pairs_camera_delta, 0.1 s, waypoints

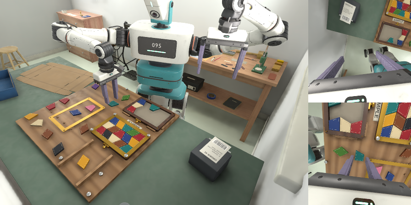R -218 -19 922, -2 79 61, -64 46 -62, 47. L 250 -120 724, -2 79 61, -96 -18 20, 128. Base. Camera 602, 2 -79 -61

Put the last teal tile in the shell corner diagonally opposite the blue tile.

R: position x=+0 y=+2 z=+2 rotation rx=-0.2 ry=+0.3 rz=+0.1 grip=+1 | L: position x=+0 y=+0 z=-1 | base forward=+0 left=+0 turn_left=+0.0
